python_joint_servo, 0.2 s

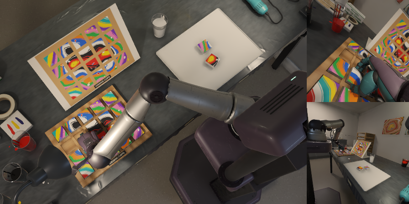R joints -51 72 37 75 87 -60 -60, 334 546 31, 0 -1 -100, 99 13 0, 45, tips 15 16 124, 24 76 125, 7 76 125, -10 43 56, -22 42 51. Torso joints 709. Base. Camera -64 463 1448, 29 -17 -94, -51 -86 0
arm.servo_j([-0.883, 1.259, 0.638, 1.313, 1.523, -1.048, -1.051])
arm.gripper.move(0.045)
arm.move_thumb(0.015, 0.016, 0.124)
arm.move_index(0.024, 0.076, 0.125)
arm.move_middle(0.007, 0.076, 0.125)
arm.move_ring(-0.010, 0.043, 0.056)
arm.move_little(-0.022, 0.042, 0.051)
torso.move(0.709)
base.move(0.000, 0.000, 0.000)

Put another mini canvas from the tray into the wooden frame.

arm.servo_j([-0.884, 1.260, 0.637, 1.313, 1.522, -1.047, -1.049])
arm.gripper.move(0.030)
arm.move_thumb(0.015, 0.021, 0.123)
arm.move_middle(0.007, 0.075, 0.124)
arm.move_little(-0.021, 0.041, 0.051)
